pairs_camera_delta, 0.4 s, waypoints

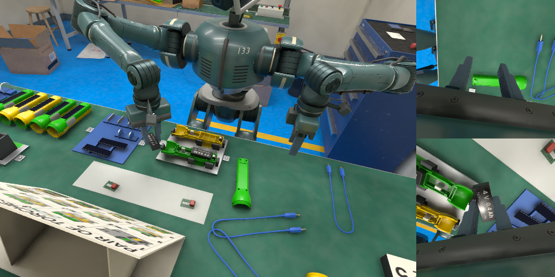R -168 0 683, -7 74 67, -86 29 -42, 25. L 245 18 651, -7 74 67, -27 64 -73, 44. Base. Camera 571, 6 -74 -67

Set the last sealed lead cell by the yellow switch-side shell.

R: position x=+100 y=-29 z=+41 rotation rx=+1.8 ry=-18.5 rz=-17.2 grip=-4 | L: position x=+0 y=+0 z=+0 rotation rx=+0.0 ry=+0.3 rz=+0.3 | base forward=+0 left=+0 turn_left=+0.0
